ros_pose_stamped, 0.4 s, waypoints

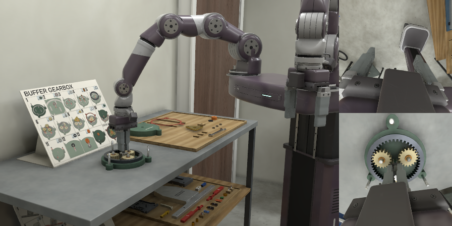R 522 -276 58, 0 0 -100, -96 -28 0, 10. L 248 341 274, 0 0 -100, 0 -100 0, 94. Base. Camera 973 1089 483, -41 -89 -20, -91 42 1
right_pose: {position: {x: 0.5217, y: -0.2760, z: 0.0578}, orientation: {x: -0.799, y: 0.601, z: 0.000, w: 0.001}}
right_gripper: {position: 0.0105}
left_pose: {position: {x: 0.2481, y: 0.3407, z: 0.2737}, orientation: {x: -1.000, y: 0.000, z: 0.001, w: 0.000}}
left_gripper: {position: 0.0940}
base: {forward: 0.0000, left: 0.0000, turn_left: 0.000}

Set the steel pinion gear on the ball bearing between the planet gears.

right_pose: {position: {x: 0.5226, y: -0.2762, z: 0.0511}, orientation: {x: -0.799, y: 0.601, z: 0.000, w: 0.001}}
right_gripper: {position: 0.0000}
left_pose: {position: {x: 0.2479, y: 0.3407, z: 0.2738}, orientation: {x: -1.000, y: 0.000, z: 0.000, w: 0.001}}
